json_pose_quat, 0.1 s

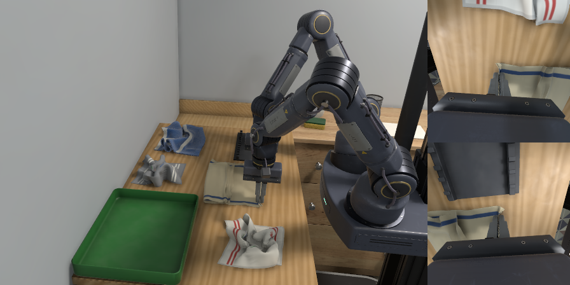R 391 -82 13, 0 0 -100, -100 1 0, 2. L 385 107 13, 0 0 -100, 100 -1 0, 2. Base. Camera 418 1105 706, 10 -88 -46, -99 -13 2
{"right": {"position": [0.391, -0.082, 0.013], "rotation": [0.001, -0.704, 0.711, 0.001], "gripper": 0.002}, "left": {"position": [0.385, 0.107, 0.013], "rotation": [0.000, -0.711, -0.703, 0.000], "gripper": 0.002}, "base": [0.000, 0.000, 0.000]}

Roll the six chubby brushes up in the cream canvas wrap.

{"right": {"position": [0.389, -0.083, 0.012], "rotation": [0.000, -0.704, 0.710, 0.002], "gripper": 0.000}, "left": {"position": [0.384, 0.108, 0.013], "rotation": [0.002, -0.711, -0.703, 0.002], "gripper": 0.000}}
